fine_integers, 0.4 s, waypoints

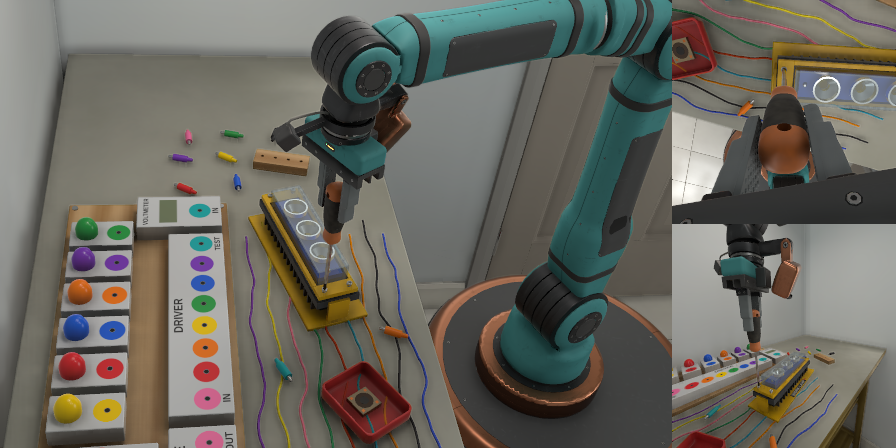R 578 204 227, 0 0 -100, 54 -84 0, 32. Camera 772 1084 971, -17 -74 -65, -99 13 10
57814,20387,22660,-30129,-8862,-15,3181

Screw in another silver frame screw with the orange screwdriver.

57816,20451,23264,-25752,-17963,17,2270
